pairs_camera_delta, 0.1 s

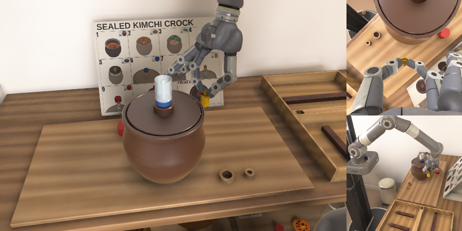R 91 -75 761, -21 91 36, -80 -37 46, 9, tips 0 -16 175, 30 110 168, 0 16 177, -30 109 169. Base. Camera 1444, 0 -79 -61

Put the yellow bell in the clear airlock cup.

position x=-12 y=-32 z=-40 rotation rx=-0.4 ry=-0.2 rz=-0.6 grip=-9 thumb thumb_x=+0 thumb_y=+8 thumb_z=-3 index index_x=+0 index_y=-8 index_z=+5 middle middle_x=+0 middle_y=-12 middle_z=-5 ring ring_x=+0 ring_y=-2 ring_z=+1 | base forward=+0 left=+0 turn_left=+0.0
